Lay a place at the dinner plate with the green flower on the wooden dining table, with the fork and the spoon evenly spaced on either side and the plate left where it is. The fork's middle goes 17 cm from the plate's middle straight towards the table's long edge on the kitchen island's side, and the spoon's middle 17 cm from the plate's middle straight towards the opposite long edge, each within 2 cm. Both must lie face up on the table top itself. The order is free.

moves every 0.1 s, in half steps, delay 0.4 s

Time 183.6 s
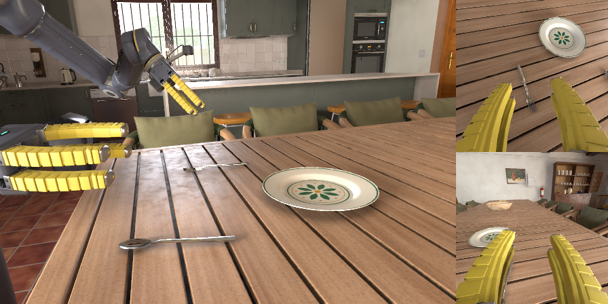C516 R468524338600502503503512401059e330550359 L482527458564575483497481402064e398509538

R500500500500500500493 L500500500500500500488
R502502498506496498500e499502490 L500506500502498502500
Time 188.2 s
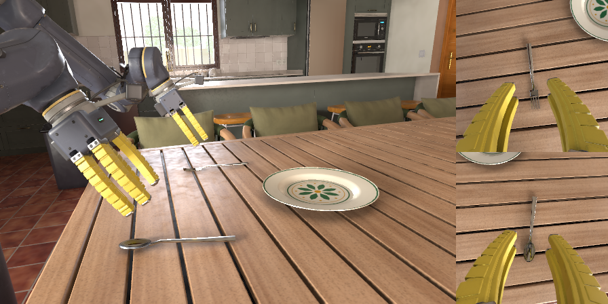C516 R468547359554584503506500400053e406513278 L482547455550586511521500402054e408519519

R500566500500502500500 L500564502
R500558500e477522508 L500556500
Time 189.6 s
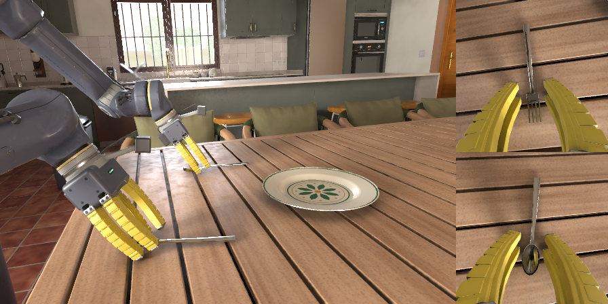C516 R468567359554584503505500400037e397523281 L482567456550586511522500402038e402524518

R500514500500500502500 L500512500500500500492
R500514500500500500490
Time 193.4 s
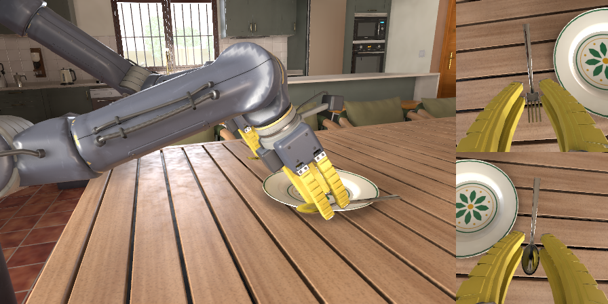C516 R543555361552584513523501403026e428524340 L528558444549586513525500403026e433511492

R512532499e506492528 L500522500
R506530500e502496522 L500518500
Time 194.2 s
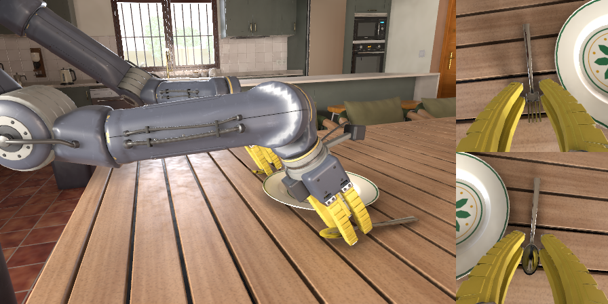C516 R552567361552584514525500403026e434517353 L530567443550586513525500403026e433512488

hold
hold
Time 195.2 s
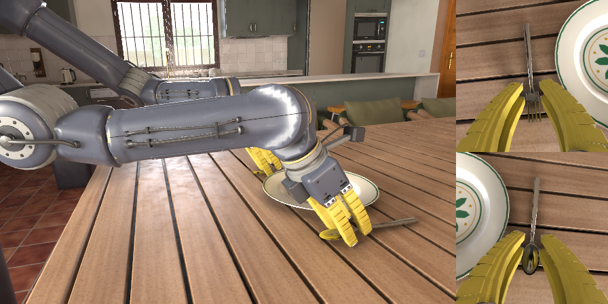C516 R552567361553584513525500403028e434517354 L530567443550586513525500403031e433512488

R498466498e500498524 L496462498
R494448499500500500520e499496534 L494444499500500500524
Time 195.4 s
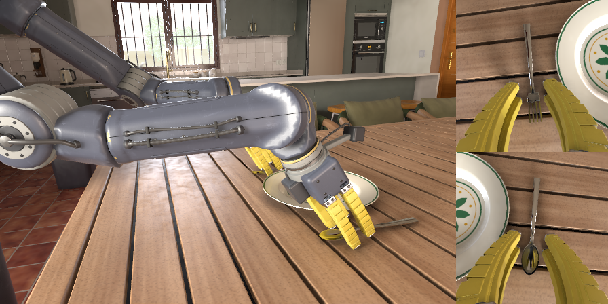C516 R552567361553584513525500403040e434517354 L530567444550586513525500403040e433512489

R486434497e494502525 L486430497
R479426494500500500540 L477422494500500502540
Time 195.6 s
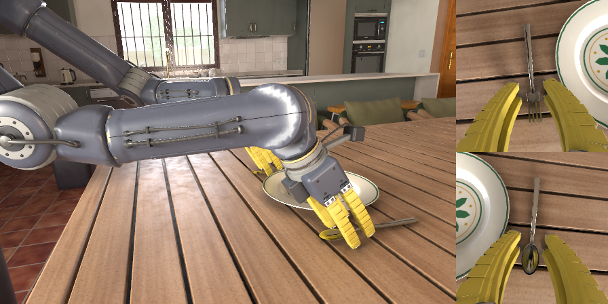C516 R551567361552584513525500403040e434517354 L530567443550586513525500403041e433512489

R469424491498500500540 L467422493500500502540
R463426489498500500540 L463426489500500502540
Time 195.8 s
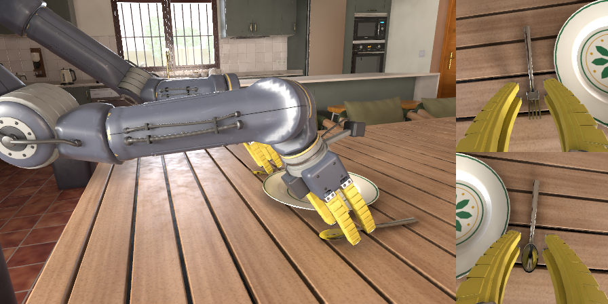C516 R551564361553584514525500403040e434517356 L530564443550586513525500403039e433512490

R459434489500500502540 L459436489502500502540
R459442489500500502540 L459446489
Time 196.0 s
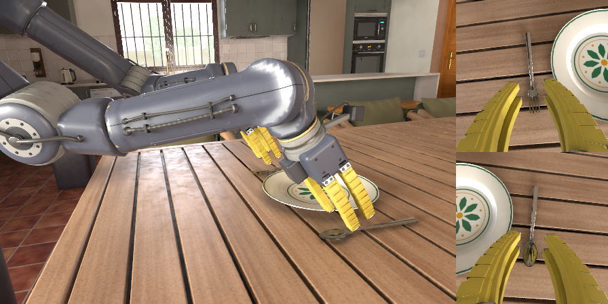C516 R550557361553584514525500403040e433517359 L529557443550586513525500403044e433511491

R467456491500500502530 L467464493500498500500
R475472494 L478478496
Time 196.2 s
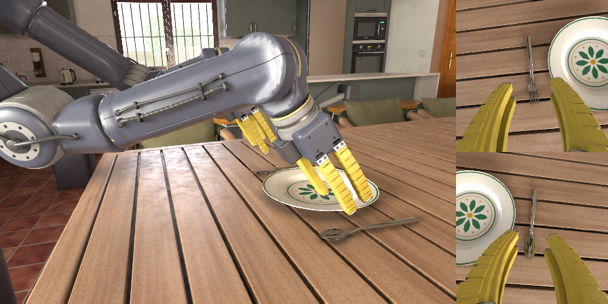C516 R547549360553584514525500403054e432519359 L525548442550586512525500403069e434510493

R488488497 L490490497
R496496498
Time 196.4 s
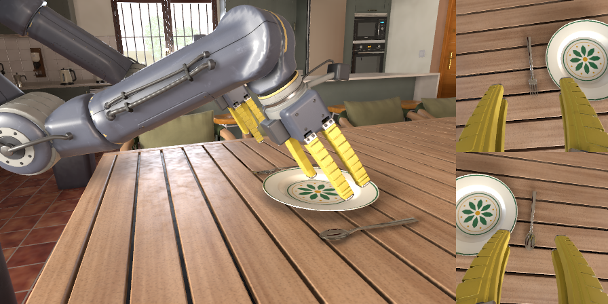C516 R542542359553584513525500403080e430521358 L521541441550586512524500403096e433509494

hold
hold
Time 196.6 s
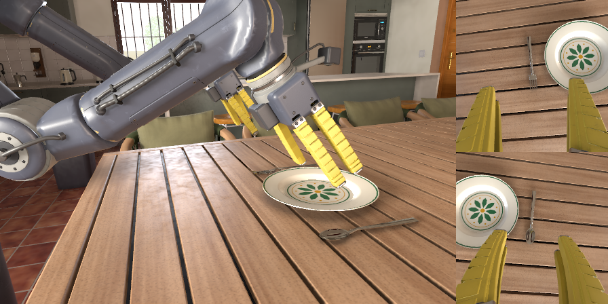C516 R539537358553584513525500403087e429522356 L517536440550586513525500403110e433509495

hold
hold
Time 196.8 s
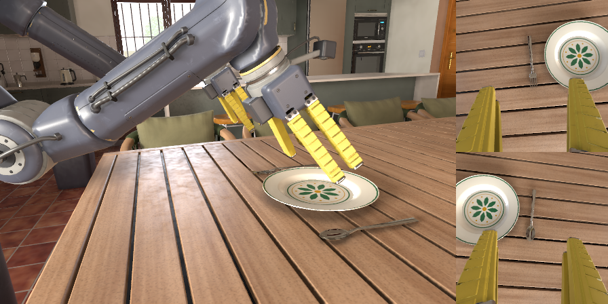C516 R537535357553584513525500403110e428523356 L516535440550586513525500403110e433509495

hold
hold
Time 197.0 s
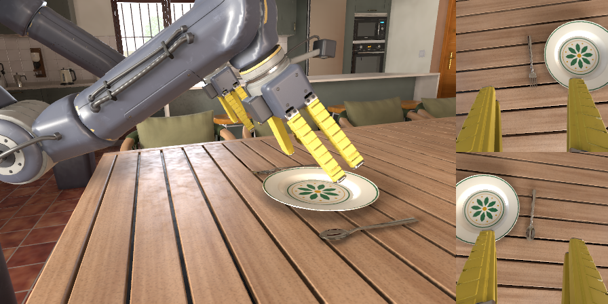C516 R537535357552584513525500403110e429523355 L516535439550586513525500403110e433509495

hold
hold
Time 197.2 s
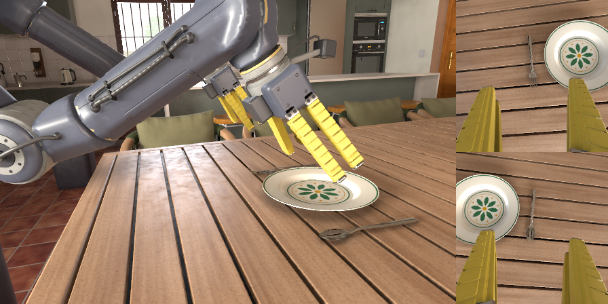C516 R537535357552584513525500403110e429522355 L516535439550586513525500403110e433509495

hold
hold
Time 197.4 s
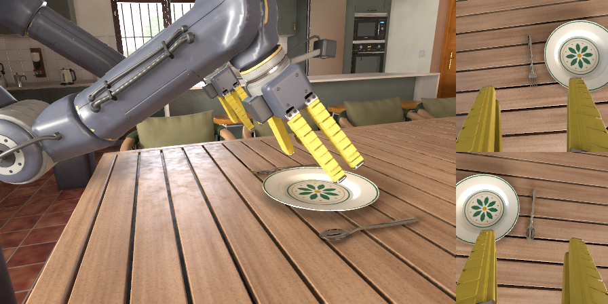C516 R537535357552584513525500403110e429522355 L516535439550586513525500403110e433509495

hold
hold
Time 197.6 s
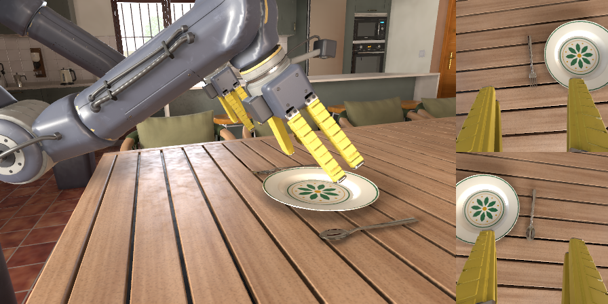C516 R537535357552584513525500403110e429522355 L516535439550586513525500403110e433509495

hold
hold
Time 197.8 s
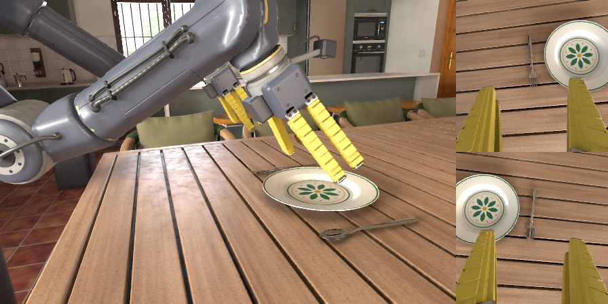C516 R537535357552584513525500403110e429522355 L516535439550586513525500403110e433509495

done
